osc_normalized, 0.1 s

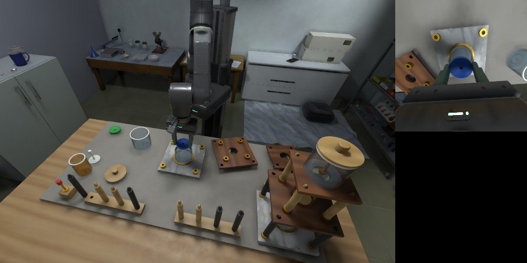R 442 189 122, 0 0 -100, 39 -92 0, 53. Base. Camera 837 521 655, -62 -41 -67, -57 82 2

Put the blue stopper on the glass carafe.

[-0.002, 0.004, -0.017, 0.000, 0.000, 0.000, 0.21, 0.000, 0.000, 0.000]
